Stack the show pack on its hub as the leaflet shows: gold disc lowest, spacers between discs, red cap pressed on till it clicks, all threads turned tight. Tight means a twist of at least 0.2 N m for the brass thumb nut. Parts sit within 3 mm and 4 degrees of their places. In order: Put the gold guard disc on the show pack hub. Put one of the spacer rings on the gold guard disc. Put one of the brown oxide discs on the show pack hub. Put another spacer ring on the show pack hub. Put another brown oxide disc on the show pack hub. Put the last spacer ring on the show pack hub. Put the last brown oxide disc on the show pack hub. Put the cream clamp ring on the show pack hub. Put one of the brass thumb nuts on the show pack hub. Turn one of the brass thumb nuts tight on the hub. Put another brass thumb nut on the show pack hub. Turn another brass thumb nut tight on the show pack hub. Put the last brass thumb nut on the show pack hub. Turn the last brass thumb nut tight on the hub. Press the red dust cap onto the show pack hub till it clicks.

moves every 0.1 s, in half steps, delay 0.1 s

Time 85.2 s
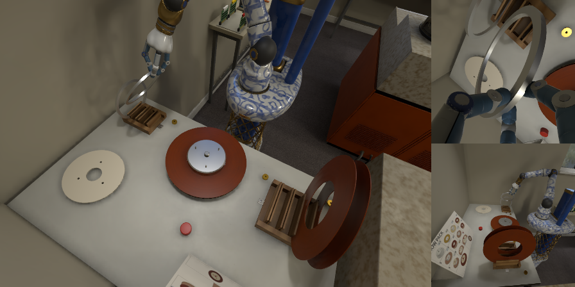C556 R454621409455588483585536462019t500501642i517519648m483519648e531544481

R576504423515494521500e555454410
R578510421515496521500e557462403
R579518423514496522500e561468396
R579526429514494522500
R580530433512494524500
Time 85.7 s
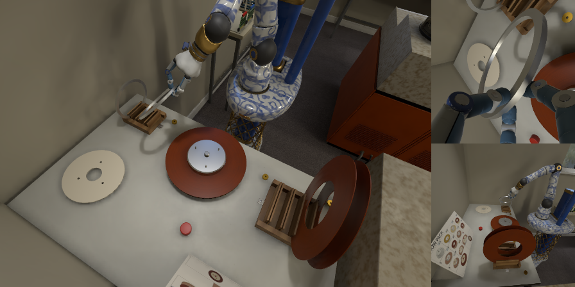C556 R474624388438578492576558472018t500501642i517519648m483519648e548534453

R582536439513494528500
R586542443514494530500
R587546448513494531500e618534382
R585548455511492532500
R586552462510492533500
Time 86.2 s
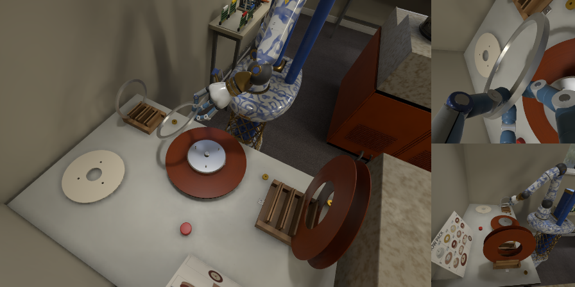C556 R496635373419559496559579484018t500500643i517519648m483519648e577540422

R585560468510492536500
R582566473510492536500
R579572478510492533500
R575576487510492533500
R572578489508492535500
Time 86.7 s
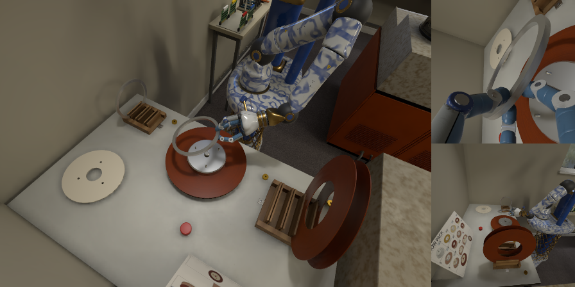C556 R518652365405530494530595496018t500500643i517519648m483519648e609568403

R560574491507492530500e576626478
R545568494505492525500
R520560496504496515500
R500552497
R493538498500500500500
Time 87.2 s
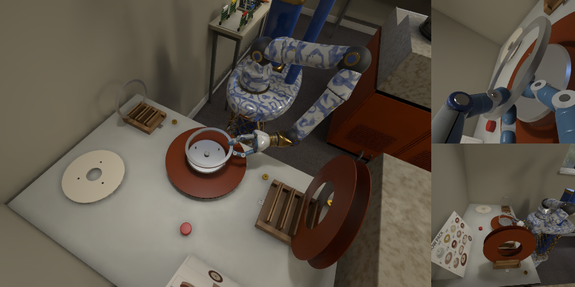C556 R530670363401509489508600502018t500500643i517519648m483519648e622595397

R497522500
R498508501
R500502500
R500500500
hold
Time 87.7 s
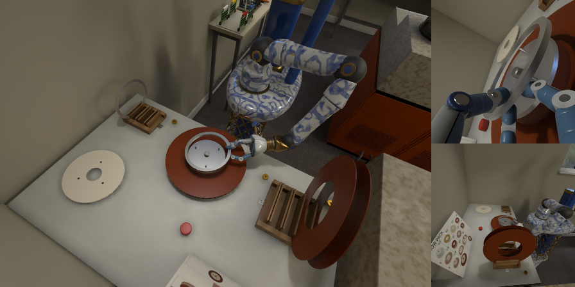C556 R529674363401509489509600502018t500500643i517520648m483519648e622597396

hold
R496500498500500500500
R492502496500500497500
R488504495501500492500
R486504493500498487500
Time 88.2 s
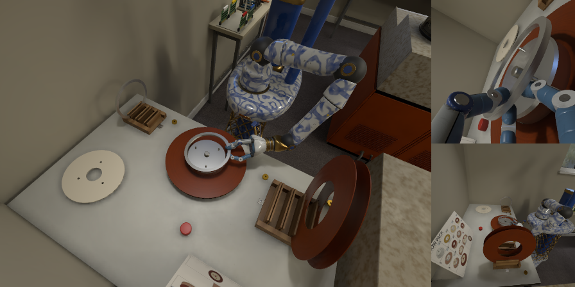C556 R528675363401511489511599502018t500500643i517520648m483519648e621596395

R490508495499498490500
R496514498
R500518500
R503518500
R506514500
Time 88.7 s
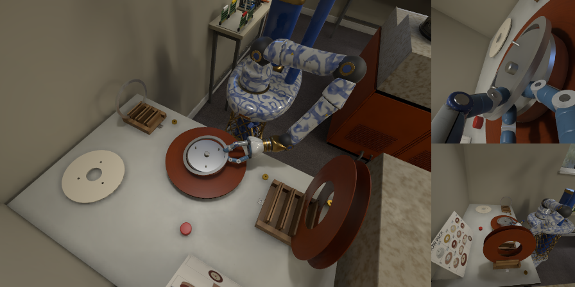C556 R527679362402517488517599502018t500500643i517520648m483519648e620597394

R508512501
R510512502502500499500
R508516501500500497500t500496501
R511518501500500494500t500495501
R511518501501500492500t500497500i500496499m500495499
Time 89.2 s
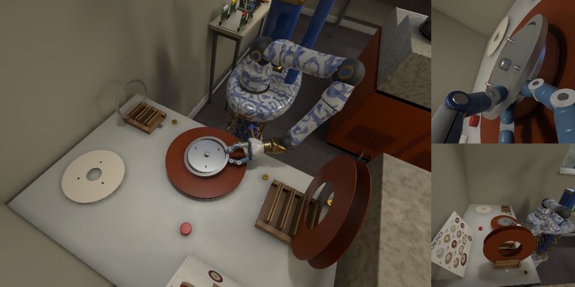C556 R528682362402518489518598502017t500493645i517513647m483514648e620599394

R504512499501500489500t500504499i499500500
R500510500501500486500t500510496i499503500m501499499
R500510500502500487500t500513495i499505501m501500500
R500506500501500492500
R500502500t500507497i499497500m501496499
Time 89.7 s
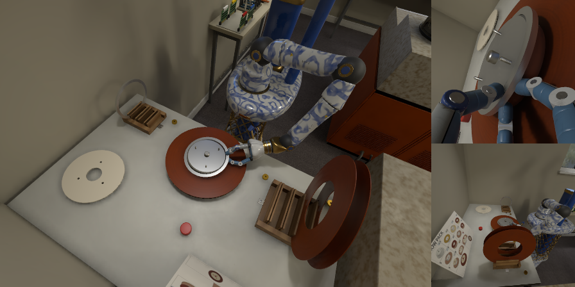C556 R529685362404527489527596504018t500495645i517516648m483515648e618596393

R500500500500500497500t500504498i499495499m502494499
Ri499494499
Rm502495499
Rt500493500i500497499m501498499
Rt500491499
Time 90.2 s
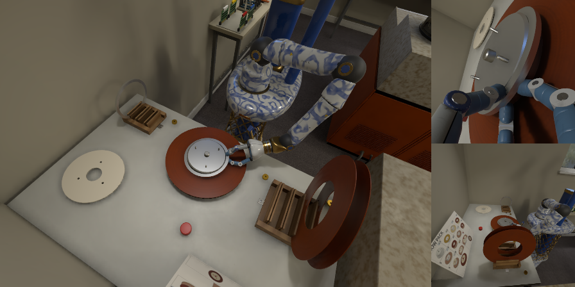C556 R529686362405529489529596504018t500495645i517515648m483515648e618595393

Rt500492498
Rt500492500i499499500m501498500
Rt500498501
Rt500501502
hold
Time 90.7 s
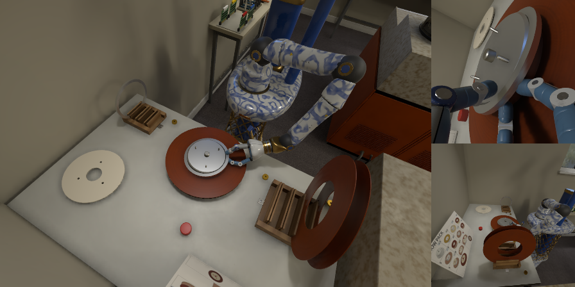C556 R529686362405529489529596504024t500484645i517515648m483513648e618595393

hold
Ri500499500
hold
Rm500499500
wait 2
R500504500500500497500
R503508500499500496500
R504508502501500492500
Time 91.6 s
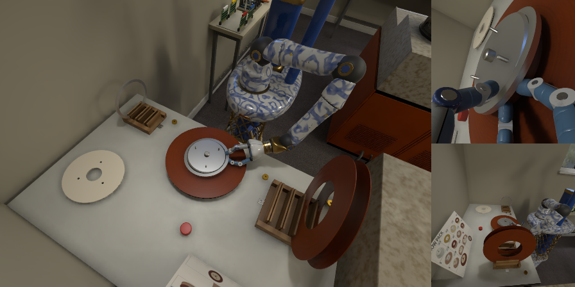C556 R530686362405530489530595504022t500486646i517514648m483513648e617595393

R504504502502500487500
R504500502503500482500
R505498503501500476500
R505498506502500472500t500499501
R507496505502500472500
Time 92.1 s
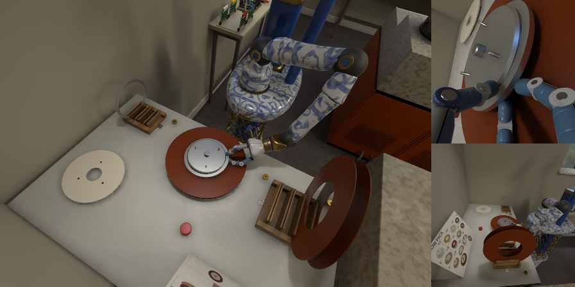C556 R531688363411545489545589505022t500486646i517514648m483513648e612584393

R513494502503500479500t500499500
R518490503502500487500
R524476503
R528460505500502500500
R524450503498502504500
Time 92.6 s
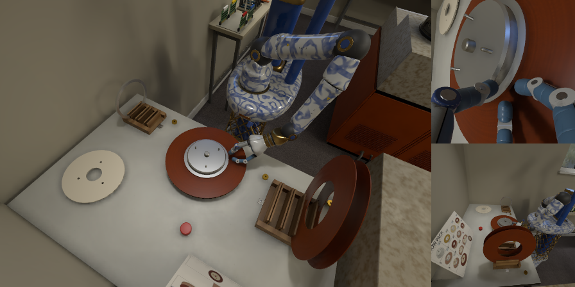C556 R536684364418556490556583507023t500485646i517514648m483513648e607572397

R517448501500500506500
R511460501501500507500
R507474502e504490515
R503488500
hold
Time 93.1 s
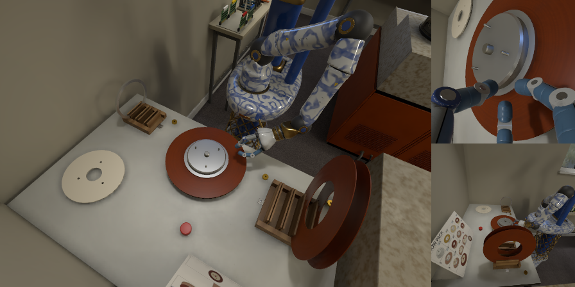C556 R540674364416553490553585506023t500485646i517514648m483513648e606566402

hold
R502494496497500500500t500495500i500496499m499497499
R505486490495500494500t500490500i505499499m495500499
R510474481491498489500t500485500i510502499m490504499
R514462473486498483500t500483500i514507499m486508499
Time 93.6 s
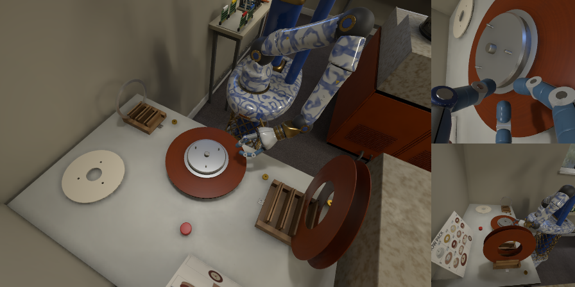C556 R541672363417555489555583504029t500478646i519512647m481511647e604562404

R522448464482498476500t500483500i515509500m484509500
R528436456478498471500t500486500i513508500m486508500
R536426449474500467500t500491500m491505500
R540418448473500465500
R546416449473500468500i502501500
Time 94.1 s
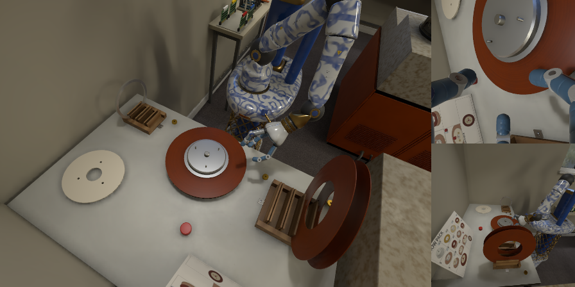C556 R549656351434571476575566490071t500456646i537522647m462522647e587545418

R552418451474502469500
R556420455478506471500
R558418457480508473500
R563420460482510473500
R566422463484510474500
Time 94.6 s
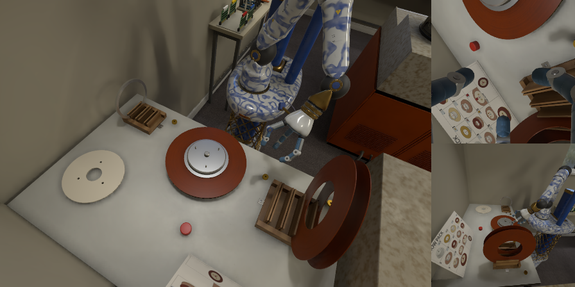C556 R564634338454580462588540475073t500455646i538522647m461523646e576538428

R571424466488512476500
R574426467490512479500
R581434466493514480500
R584440466495514481500
R582448470497514484500
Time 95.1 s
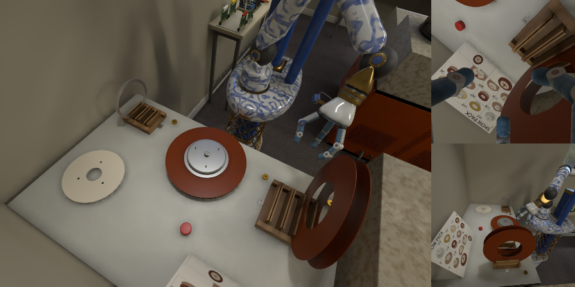C556 R585614329466585460590518461073t500455646i538522647m461523646e578538427

R579456473498514486500e539520472
R569466476500510487500e538520473
R554476481499508490500
R534484487
R519492492499502496500
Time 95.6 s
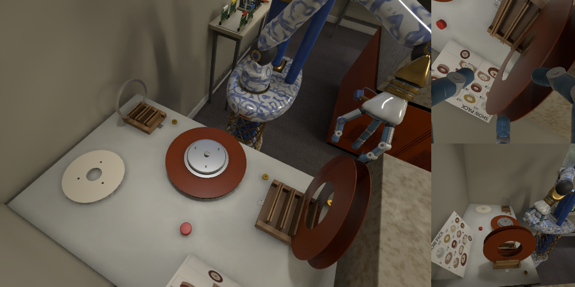C556 R603605323471588463587508452073t500455646i538522647m461523646e587543420

R510496497
hold
R500500500
hold
R499500498
R497506497
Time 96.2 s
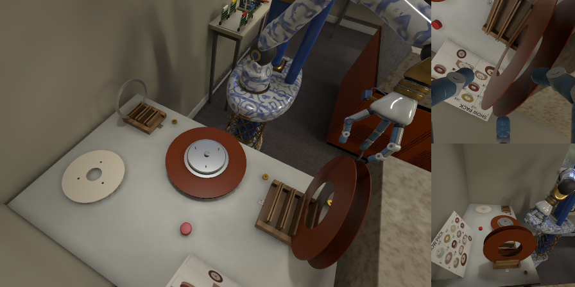C556 R605604323472588462587506451073t500455646i538522647m461523646e587544420

R496514493501502502500
R494526487
R490540479500502503500
R485554473501502504500
R484562469
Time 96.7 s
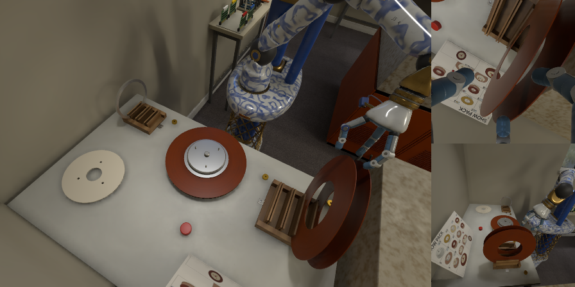C556 R603611319470588463586508450073t500455646i538522647m461523646e590547415

R481562471
R475558479500502500500
R474550485
R478542487
R482532491
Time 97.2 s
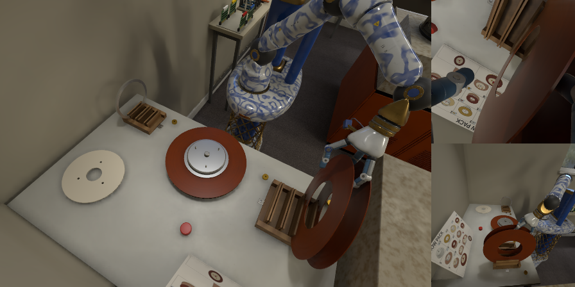C556 R598627313469588465585510449073t500455646i539522647m461523646e591551409

R489518496
R496506498
hold
R500500500
hold
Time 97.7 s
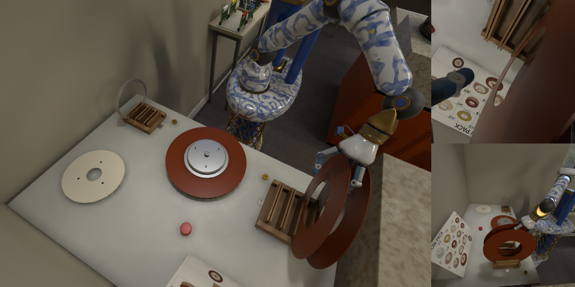C556 R596631312469588464586510449074t500455646i539522647m461523646e591551408

Rt500510500
Rt500509504
Rt500516500
Rt500525492
Rt500528488
Rt500526485
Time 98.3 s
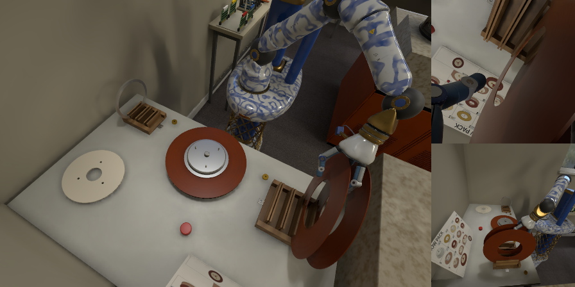C556 R596631312469588464586510449057t500480644i539522647m461523646e591551408

Rt500520487
Rt500517488
Rt500514490
Rt500513492
Rt500512494
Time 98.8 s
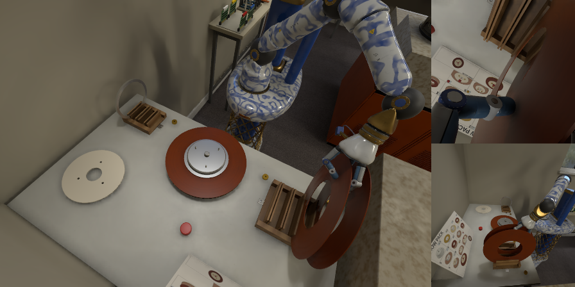C556 R596631312469588464586509449051t500508627i539525647m461524646e591551408

Rt500513486
Rt500515481
Rt500514484m500494500
R498494501t500512487i500492500m501492500
R498486501t500511488m501490500
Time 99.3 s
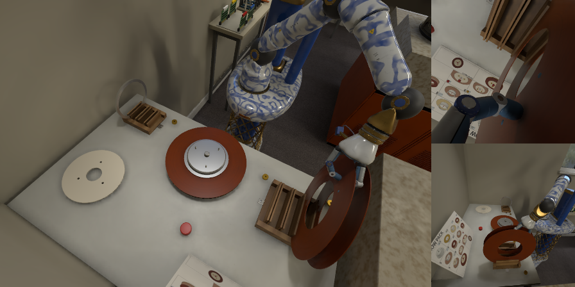C556 R596631312469588464586509449059t500515626i539530646m461530646e591551408

R498474501
R498462501
R498456501497500500500
R500458500
R501468502499500498500
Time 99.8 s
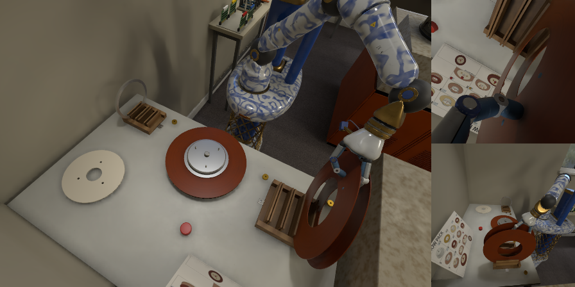C556 R595623312470588464586509449060t500516627i539530646m461530646e589549410

R500478500
hold
hold
R501498502497498500500
hold
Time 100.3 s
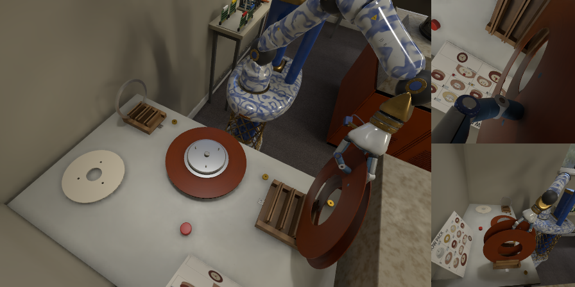C556 R595619312470588464586508449060t500515627i539530646m461531647e588548411

hold
R500488500
R500478500
R498462501
R495448504500496503500
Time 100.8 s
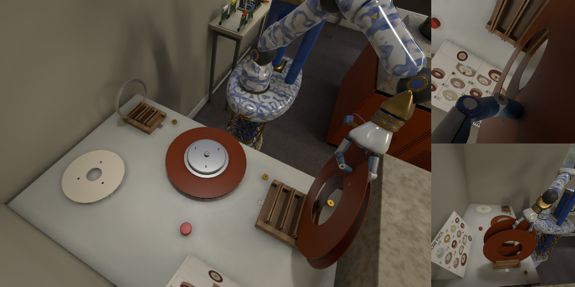C556 R596617312470588464586508450060t500515627i539530646m461530647e587548411

R483446511503492513500
R470454517508490522500
R451474526509486529500
R435492531509484532500
R427506535510484533500e493484529
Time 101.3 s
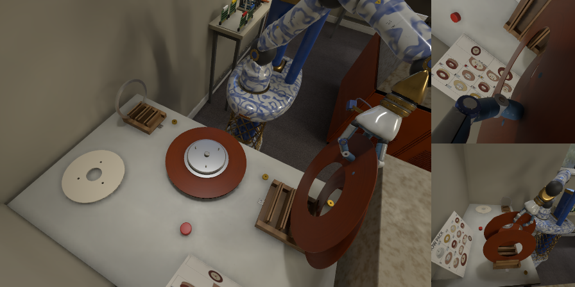C556 R587607316459585465588525459061t500516627i539530646m461531647e585545415

R428516532508484535500e496486527
R432526531508486535500
R436530530508488535500
R442534531508492538500
R449538530509496539500
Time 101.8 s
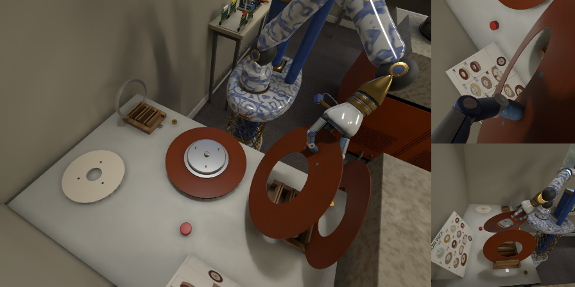C556 R568612324440572465580554474061t500515627i540530646m461531647e584542421

R455542530509498539500
R457544533508498538500
R463546537508500538500
R466548537509502539500
R467554541509502539500
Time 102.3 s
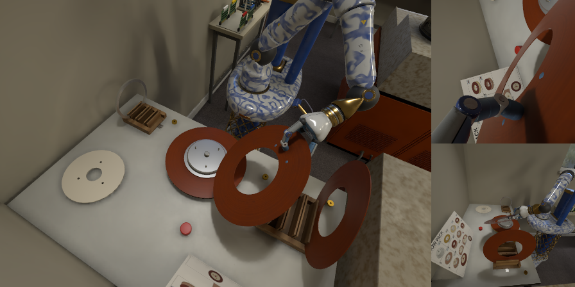C556 R556624333419550469557580481061t500516626i539532646m461531646e592547417

R468560545508500538500e562546477
R468566555511502538500
R468570561512504537500
R464574567512506537500
R463576568511506535500
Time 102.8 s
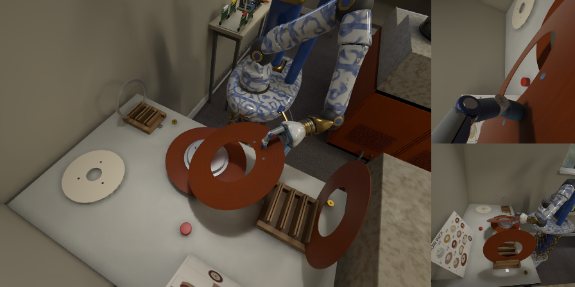C556 R546641347406523474527596490063t500516626i539533646m461532646e609562409

R464576569511504532500
R463574565510504531500
R459564553509504524500
R456554537507504515500
R463546518
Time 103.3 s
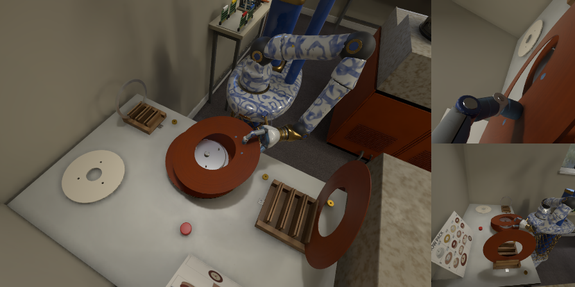C556 R535660363402501478501600499062t500515627i539534646m461533646e621587400

R477544504
R490534498e505538488
R497520500e506526495
R500508500e504512499
Re503506500
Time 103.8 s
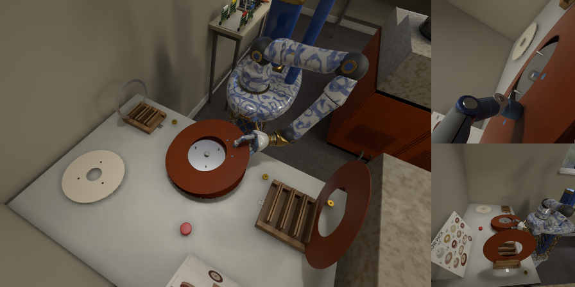C556 R531669364402500479500600499063t500516627i539534646m461533646e621595397

hold
hold
R498504501500500506500
R500512500499500508500
R501518502499500511500
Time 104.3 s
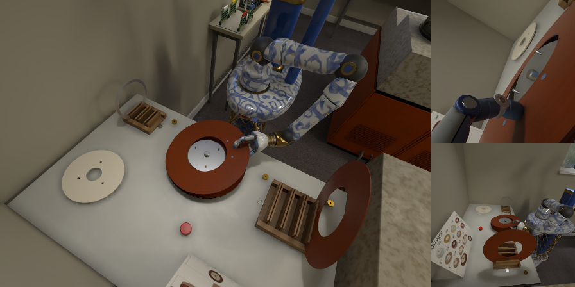C556 R531670364402498479498600499063t500516626i539534646m461533646e622598397

R501520502499500511500
R504516502499500508500
R508510501
R508510504
R507514502
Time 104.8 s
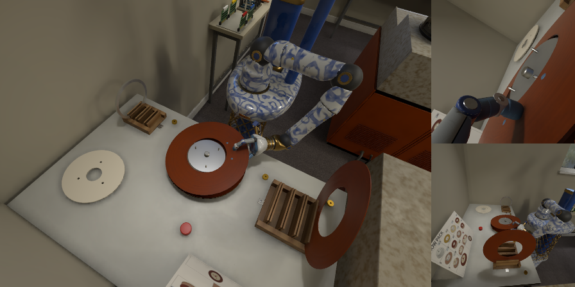C556 R532675364402494479494600499063t500516627i539534646m461532646e623605396

R506516500
R504516502
R504514502
R503514500
R503514500
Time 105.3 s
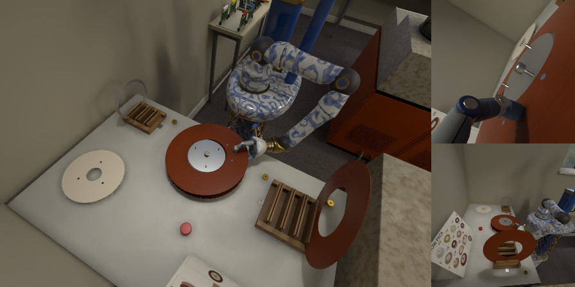C556 R532679364402493479493600499063t500517626i539534646m461531646e623609395

R503512500
R503508500
hold
hold
hold
Rt500483517i510506500m490506500
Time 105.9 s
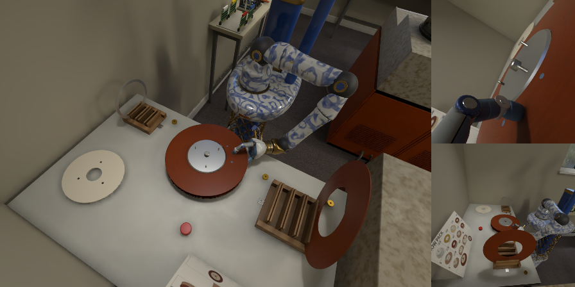C556 R532681364402493479493600499062t500516626i539532646m461531646e623611395

Rt500483514i515509499m485508499
Rt500486510i517508498m483508498
Rt500488504i515505497m485506497
Rt500488504i506499499m498499500
R498500501500500497500t500482507i496495500m508495501
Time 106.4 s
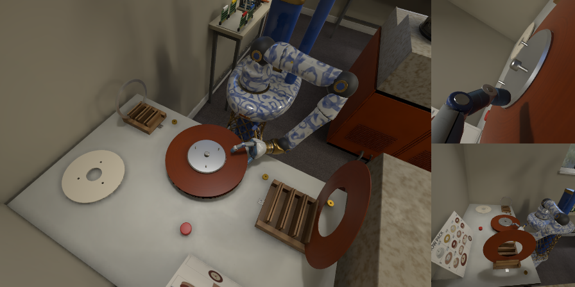C556 R533681364402493479493600499079t500498641i557540645m443540645e623611395

Rt500483508i493495501m516492502
Rt500490505i495496501
R500498500t500494503i501498500m505497501
Ri503498500m496499500
R500498500i505498500m493499500
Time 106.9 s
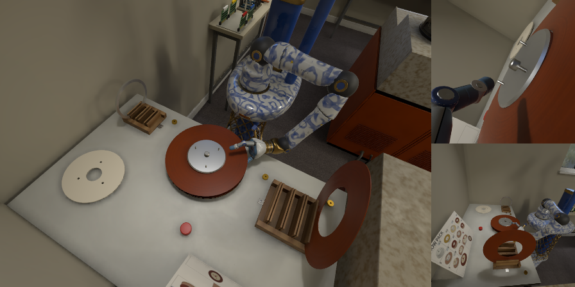C556 R533681364402494479494600499079t500478649i553536645m455534647e623611395

Rm492499500
Ri504498499
R503500500502500499500m498499499
R507500502502500496500
R513500502502500490500
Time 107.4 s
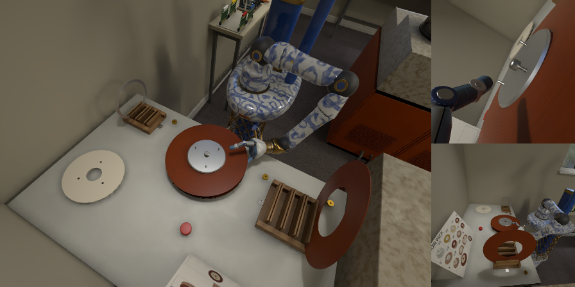C556 R533681364402495479495600499086t500478650i558535644m448535646e623609395

R519500505504500483500
R525502505505500478500
R532504507505500472500
R545502509507500468500
R557498512507500465500
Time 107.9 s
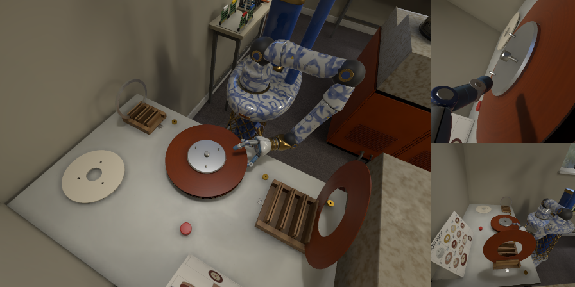C556 R540683366403515479514599503086t500478650i559534644m448534645e621594397

R560488512509500467500i499498500m502499500
R554472512507502468500i499497500m503498500
R536450509505502469500i498497500m504498500
R517436504507500474500t500503498
R504436502505500481500t500504498
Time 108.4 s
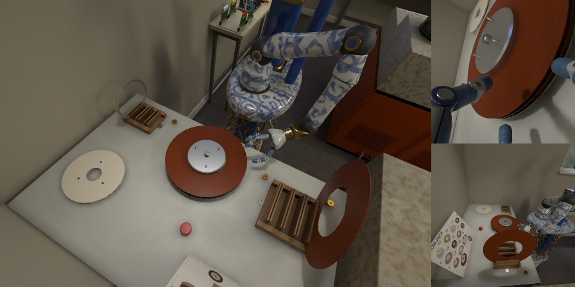C556 R553676369412544480543590509082t500478649i558532644m451532645e610567405

R497446500504502486500t500504498
R496462498502502493500
R497476500502502496500
R500488500500500497500
hold
